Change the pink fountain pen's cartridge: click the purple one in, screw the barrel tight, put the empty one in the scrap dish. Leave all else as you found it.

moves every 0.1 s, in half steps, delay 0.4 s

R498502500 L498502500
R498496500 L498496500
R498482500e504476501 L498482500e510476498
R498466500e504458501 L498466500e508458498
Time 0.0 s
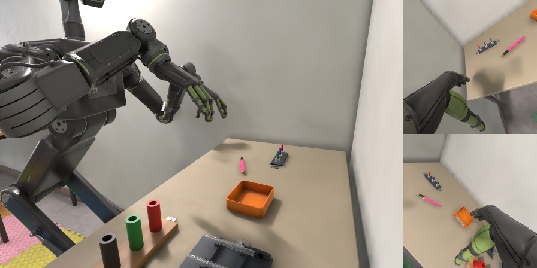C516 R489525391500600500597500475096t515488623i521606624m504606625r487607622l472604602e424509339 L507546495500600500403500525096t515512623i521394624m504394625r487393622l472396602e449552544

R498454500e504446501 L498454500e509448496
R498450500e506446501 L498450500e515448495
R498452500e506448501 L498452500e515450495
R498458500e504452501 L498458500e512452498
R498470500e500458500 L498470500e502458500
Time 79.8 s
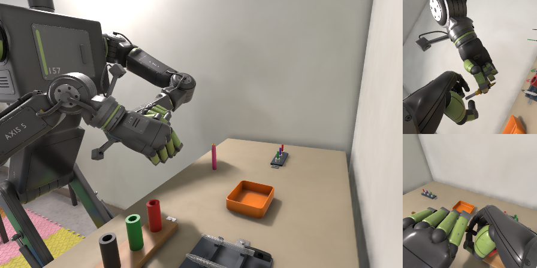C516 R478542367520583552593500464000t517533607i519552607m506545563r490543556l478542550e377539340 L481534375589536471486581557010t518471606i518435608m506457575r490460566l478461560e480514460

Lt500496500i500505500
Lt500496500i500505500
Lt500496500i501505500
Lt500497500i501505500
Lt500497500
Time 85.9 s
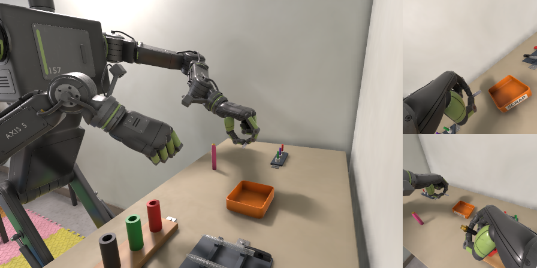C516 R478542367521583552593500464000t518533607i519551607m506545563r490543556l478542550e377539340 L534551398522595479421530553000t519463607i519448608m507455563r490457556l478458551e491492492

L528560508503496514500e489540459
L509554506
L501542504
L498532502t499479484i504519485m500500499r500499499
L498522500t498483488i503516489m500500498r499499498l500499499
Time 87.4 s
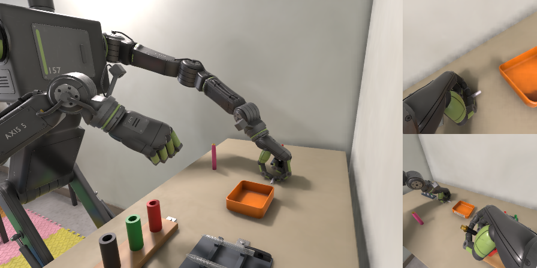C516 R478542367520583552593500464000t518533607i519551607m506545563r490543556l478542550e377539340 L551579402492598484412501548000t519464606i519448608m507455562r490457556l478458551e488502474

L499504506t500504500i499496500
L499502506500500500500t499509500i498486500m500501503r500501502l500501501
Lt498512502i497484500m500502507r500502506l501503503
L498498502t498511502i498485499m500502507r500501504l501502505
L498494500t498508500i499493499m499501507r500503504
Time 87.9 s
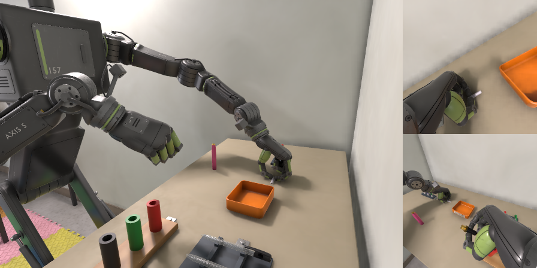C516 R478542367520583552593500464000t518533607i519551607m506545563r490543556l478542550e377539340 L551579402492599485412501548000t519466606i519447608m507455562r490457556l478458551e488502474

L498480500t498504499i500501500m499500505r500502504l500500502
L500460500t500497499i501504501r500501505l500499503
L501444504500498500500t501492499m500499502
L502440512502496500500i500502500l500500502
L510444527504492499500m500500501l500500501e512454528
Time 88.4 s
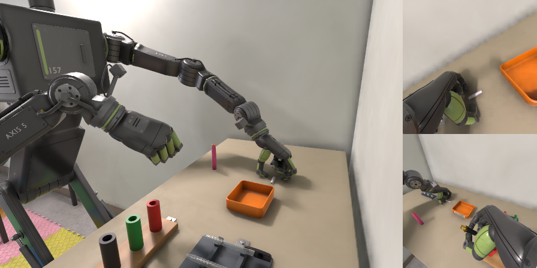C516 R478542367520583552593500464000t518533607i519551607m506545563r490543556l478542550e377539340 L551578403492598485412501548021t517479607i517430607m506457571r490460562l479461556e489501475

L521456549506486501500e509458533
L528470566508480500500i500501500l501500501e506466536
L530482575510476500500t500500501e503476534
L533486579512474499500e500478529
L533492579512472498500l500501501e499478525
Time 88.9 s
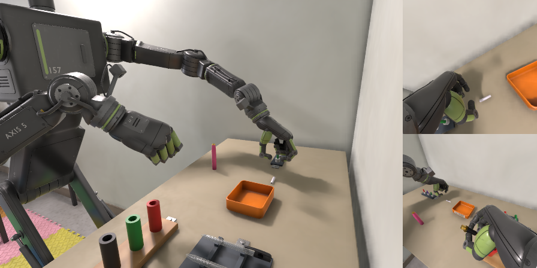C516 R478542367520583552593500464000t518533607i519551607m506545563r490543556l478542550e377539340 L554562409493599487409500543012t518472606i517434608m506457574r490460566l478460558e492491483

L533498579511472496500
Rt500513490i504484489 L528502576511472496500
L524502562509476496500
L517504543505484497500
L509504525503490497500
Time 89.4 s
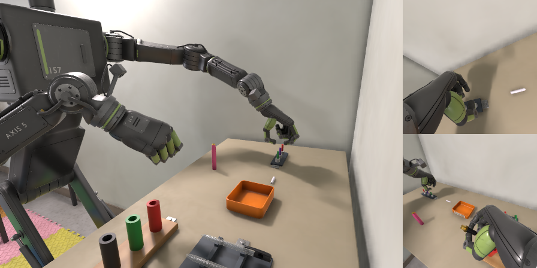C516 R478542367520583552593500464000t518533607i519551607m506545563r490543556l478542550e377539340 L563559430497600495402498519011t518472607i517434608m506457574r490460566l478461560e492487491

L502502510
hold
hold
hold
hold
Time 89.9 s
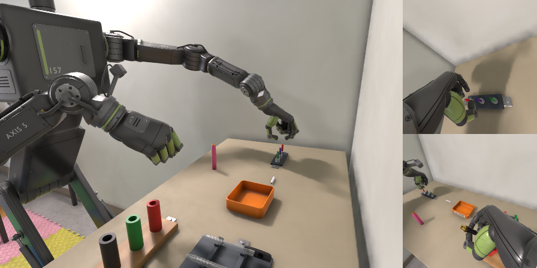C516 R478542367520583552593500464000t517534607i519552607m506545563r490543556l478542550e377539340 L568560441500600500400500505011t518472607i517434608m506457574r490460566l478461560e491487493

R496502499 L497500497
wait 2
R498500498
hold
R500502500
R504504509495500503500
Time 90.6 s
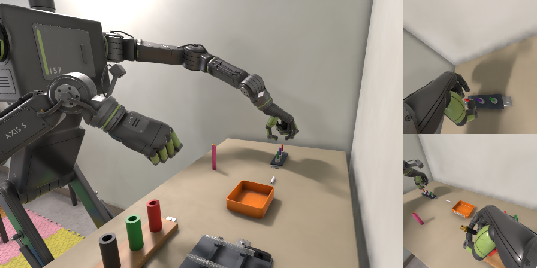C516 R478542367520583552593500464000t517534606i519552607m506545563r490543556l478542550e376539340 L567560440500600500400500505011t518472607i517434608m506457574r490460566l478461560e491487493

R509508523485500505500
R517520539473500510500
R523534552466500513500
R524548556462500514500
R523558552464500512500
R520568545468500511500
R517572539473500510500
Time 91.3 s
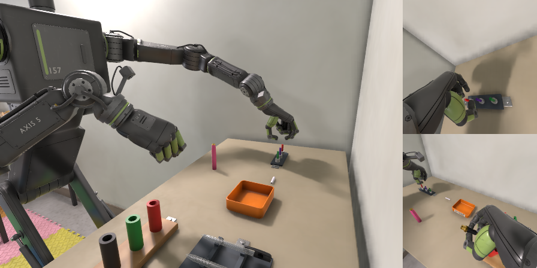C516 R480545372515590540593500464000t517534606i519552607m506545563r490543556l478542550e385539344 L567560440500600500400500505011t518472607i517434608m506457574r490460566l478461560e491487493

R513570532479500507500
R509568523485500505500
R502562512
R499552504498500500500
R498540500e498502498
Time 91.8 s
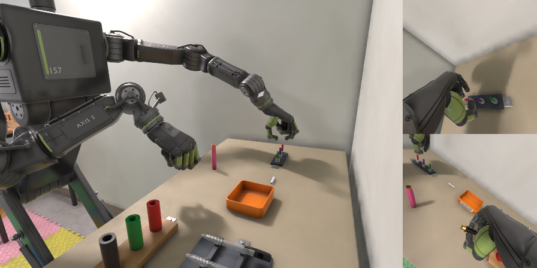C516 R486563384504599512593500464000t517534606i519552607m506545563r490543556l478542550e395540355 L567560440500600500400500505011t518472607i517434608m506457574r490460566l478461560e491487493

R498530498
R497520497
R498516500
R498510500
R498506500
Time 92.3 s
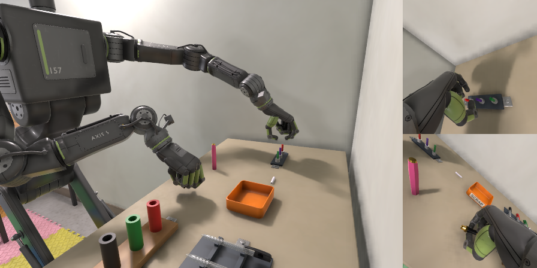C516 R487576386502600506593500464000t517534606i519552607m506545563r490543556l478542550e394542357 L567560440500600500400500505011t518472607i517434608m506457574r490460566l478461560e491487493

R498504498
hold
L496500499
hold
hold
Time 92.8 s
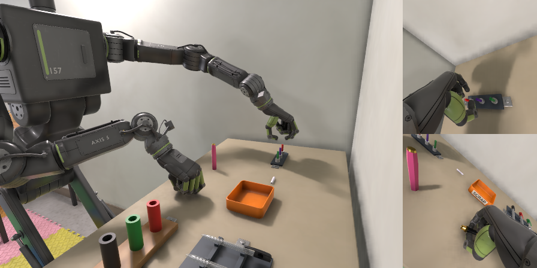C516 R487579386502600506593500464000t517534606i519552607m506545563r490543556l478542550e394542358 L567560440500600500400500505011t518472607i517434608m506457574r490460566l478461560e491487493

R498504500
R498508500
hold
hold
hold
R498510500
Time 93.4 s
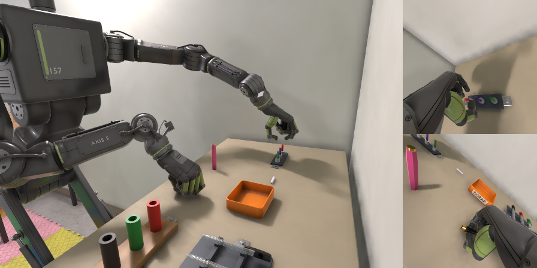C516 R487580386503600506593500464000t517534606i519552607m506545563r490543556l478542550e394542358 L567560440500600500400500505011t518472607i517434608m506457574r490460566l478461560e491487493

R498512500
R498512498
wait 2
R498506498t500506497i502491495
R496502499t500500501i500499500
Rt500498500i500501500
R496502499t500495499i500502499
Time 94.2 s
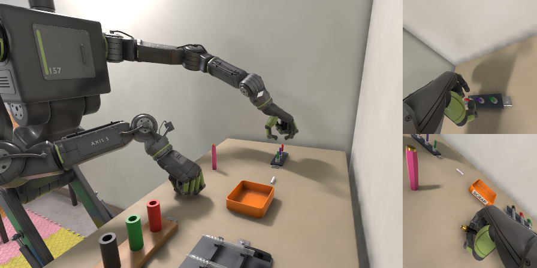C516 R487580386503600507593500464000t517534606i519552607m506545563r490543556l478542550e394542358 L567560440500600500400500505011t518472607i517434608m506457574r490460566l478461560e491487493

Rt499490499i498513499m500500502r500499502l500499501
Rt500488501i498517499m500499506r500500504l501497503
Rt500493500i498513500r500499504l500498504
Rt501501501i500504501m500500506r500497504l501498506
Rt501504500i500499501m500500505r500497504
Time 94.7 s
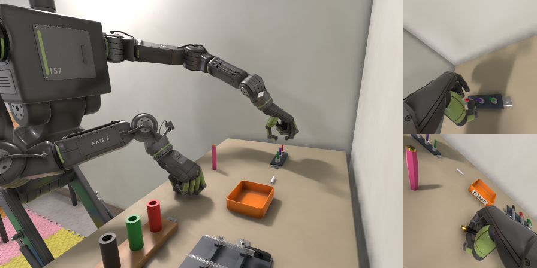C516 R487580386502600507593500464008t517529606i519557607m506545563r490543556l478542551e394542358 L567560440500600500400500505011t518472607i517434608m506457574r490460566l478461560e491487493

Rm500499505r500499504l501500504
Rt500504499i500496499r500500503
Rt499500500i500500501r500500502l500500502
Rt500503500i500495500m500500501r500500502
R498504500t500503500
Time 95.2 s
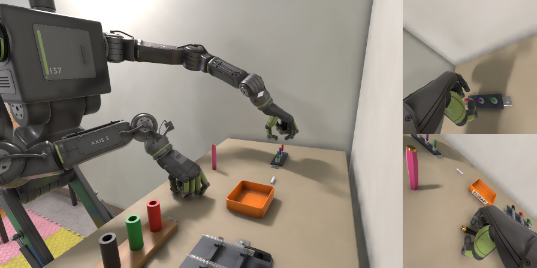C516 R487580386502600506593500464016t517525606i517569607m506544572r490540563l479539558e394542358 L567560440500600500400500505011t518472607i517434608m506457574r490460566l478461560e491487493

Ri501495500
Rt500503500i500495500
Rt500503500
Ri500496500
Rt500503500i500496500
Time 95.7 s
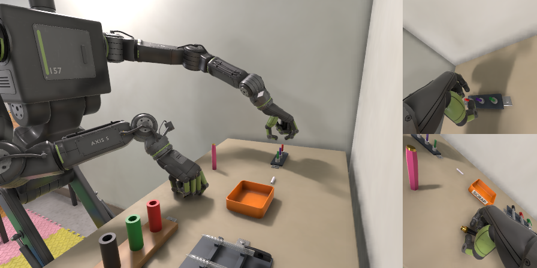C516 R487580386503600506593500464010t517529606i518563607m506543574r490540566l479539560e394542358 L567560440500600500400500505011t518472607i517434608m506457574r490460566l478461560e491487493

Rt500503500i500496500
Rt500503500i500496501
Rt501499500i500500501
Rt501501499i500498499m500500499r500500499l500500499
Rt501504497i501496497m500500497r500500497l501500497
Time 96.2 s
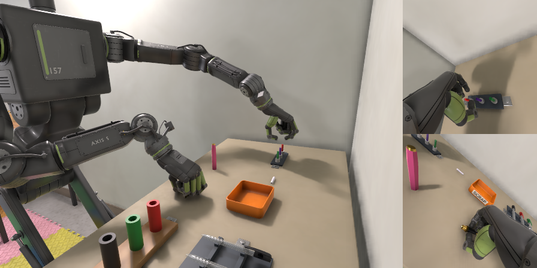C516 R487580386503600507593500464002t517533606i518558607m506543574r490540566l479539560e394542358 L567560440500600500400500505011t518472607i517434608m506457574r490460566l478461560e491487493

hold
Rt500506498i501495498m500500497r500500497l501501497
Ri501494498m500500497r500500497l501500497
Rt500506498m500500497r500500497l500500498
R498502498m500500497r500500497l500500498
Ri501494497m500500497r500500497l500500498
